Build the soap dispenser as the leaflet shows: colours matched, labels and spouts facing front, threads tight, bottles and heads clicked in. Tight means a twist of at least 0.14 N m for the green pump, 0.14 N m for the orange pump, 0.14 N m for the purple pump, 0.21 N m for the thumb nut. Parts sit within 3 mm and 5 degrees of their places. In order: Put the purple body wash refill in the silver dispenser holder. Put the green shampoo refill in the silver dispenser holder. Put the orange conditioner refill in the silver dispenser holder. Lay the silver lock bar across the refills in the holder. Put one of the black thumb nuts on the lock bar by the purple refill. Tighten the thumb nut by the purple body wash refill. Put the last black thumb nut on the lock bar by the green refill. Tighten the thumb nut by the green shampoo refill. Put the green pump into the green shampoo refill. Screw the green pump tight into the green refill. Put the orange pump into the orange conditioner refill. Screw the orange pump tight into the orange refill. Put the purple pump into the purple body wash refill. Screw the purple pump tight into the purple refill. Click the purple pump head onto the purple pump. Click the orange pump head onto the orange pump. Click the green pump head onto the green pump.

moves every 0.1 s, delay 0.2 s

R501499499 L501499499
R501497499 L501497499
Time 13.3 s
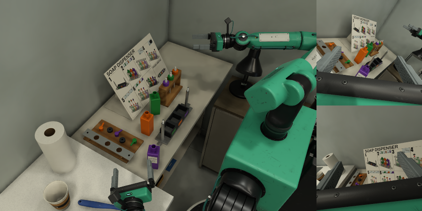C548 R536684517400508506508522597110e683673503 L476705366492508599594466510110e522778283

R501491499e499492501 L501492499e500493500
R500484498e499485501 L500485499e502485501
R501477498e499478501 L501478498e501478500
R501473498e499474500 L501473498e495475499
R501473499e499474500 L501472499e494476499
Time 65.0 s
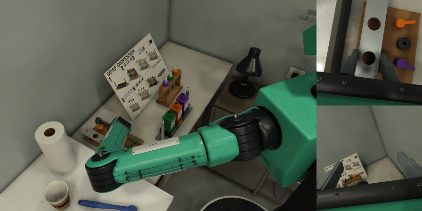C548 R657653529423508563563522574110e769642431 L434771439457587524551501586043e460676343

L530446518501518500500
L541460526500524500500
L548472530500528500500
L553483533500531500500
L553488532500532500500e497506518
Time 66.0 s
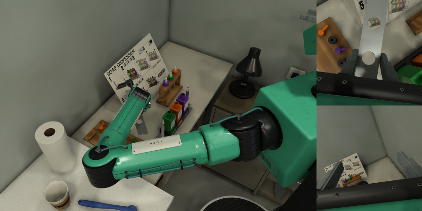C548 R658653529423508563563522574110e769642431 L476741465491587548598501517043e459674351

L553490529501531500500
L552492527500530500500
L548495524500528500500e503508542
L534503517500520499500e503506531
L519512508500511500500
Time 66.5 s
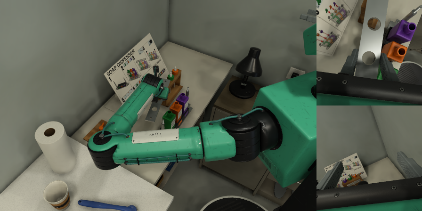C548 R658653529423508563563522574110e769642431 L503737480518587546593500463043e459680371

L507511502501504500500
hold
hold
L499498498500500500500
hold
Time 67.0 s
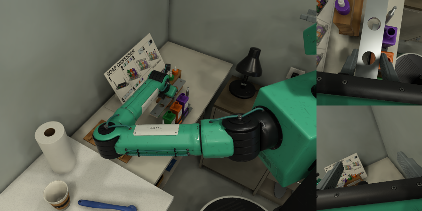C548 R658653529423508563563522574110e769642431 L510740484525587543586500449043e460682375

L500499499
hold
hold
L500499498
L500499497
hold
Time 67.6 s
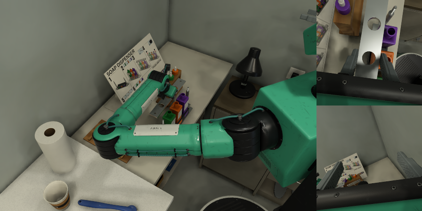C548 R658653529423508563563522574110e769642431 L510741484525587543586500449043e460682375

hold
hold
L512500493
L522502486
L525505485500501500500
L520505488
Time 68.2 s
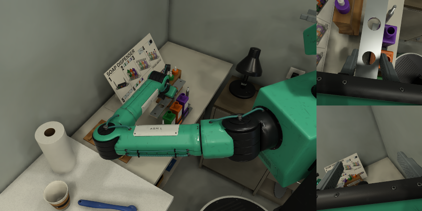C548 R658653529423508563563522574110e769642431 L513741482525587543586500449043e460682374

L512503493
hold
hold
hold
hold
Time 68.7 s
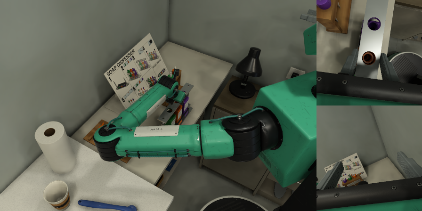C548 R658653529423508563563522574110e769642431 L520743479525587542586500449043e460683375

L500501498
L500503499
L500505499
L500505499
L500504498
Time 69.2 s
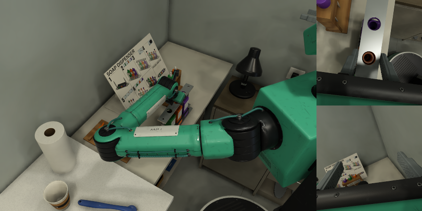C548 R658653529423508563563522574110e769642431 L520745479525587542586500449043e460684375

L500504499
L500504499
L500504499
L500504499
L500505498
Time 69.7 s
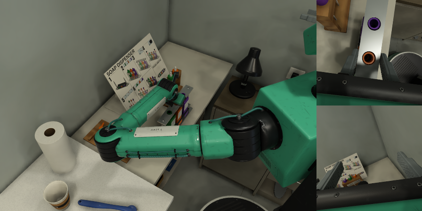C548 R658653529423508563563522574110e769642431 L520747479525587542586500449043e461685375

L500505498
L500504498
L500504499
L500504499
L500504500
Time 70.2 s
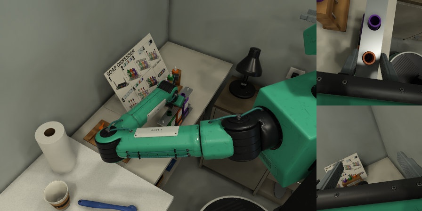C548 R658653529423508563563522574110e769642431 L520750478525587542586500449043e461686375

L501505499
L500499499
hold
hold
hold
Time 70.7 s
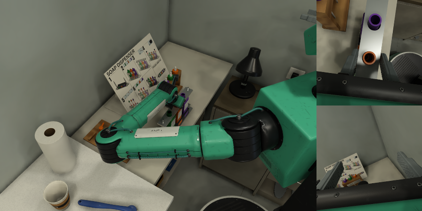C548 R658653529423508563563522574110e769642431 L520751479525587542586500449043e461687375

hold
hold
L501499499500500500513
hold
hold
